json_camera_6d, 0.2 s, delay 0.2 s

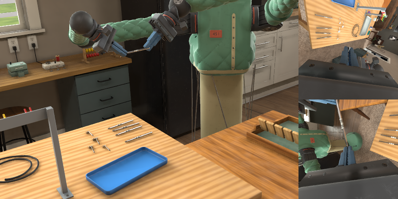R -106 -191 1369, 73 48 48, -30 86 -41, 2. L -5 -204 1287, -60 79 -13, -59 -55 -59, 5. Camera 1402, -6 -93 -36
{"right": {"position": [-0.106, -0.191, 1.369], "rotation": [0.614, -0.160, -0.773, -0.298, 0.860, -0.415], "gripper": 0.002}, "left": {"position": [-0.005, -0.204, 1.287], "rotation": [0.538, 0.277, -0.796, -0.589, -0.553, -0.590], "gripper": 0.005}}

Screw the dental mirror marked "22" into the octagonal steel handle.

{"right": {"position": [-0.107, -0.189, 1.368], "rotation": [0.609, -0.136, -0.782, -0.197, 0.928, -0.315], "gripper": 0.013}, "left": {"position": [-0.004, -0.204, 1.287], "rotation": [0.500, 0.260, -0.826, -0.547, -0.644, -0.535], "gripper": 0.000}}
